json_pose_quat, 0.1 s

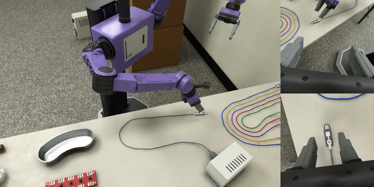R 584 -49 876, 39 40 -83, 72 -70 0, 45. L 494 240 1111, 10 -75 -65, -99 -15 3, 94. Base. Camera 782 -755 1672, -44 53 -73, 77 64 0
{"right": {"position": [0.584, -0.049, 0.876], "rotation": [0.114, -0.882, -0.371, -0.268], "gripper": 0.045}, "left": {"position": [0.494, 0.240, 1.111], "rotation": [0.280, 0.693, -0.588, 0.309], "gripper": 0.094}, "base": [0.000, 0.000, 0.000]}

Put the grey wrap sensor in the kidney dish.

{"right": {"position": [0.588, -0.043, 0.859], "gripper": 0.042}}
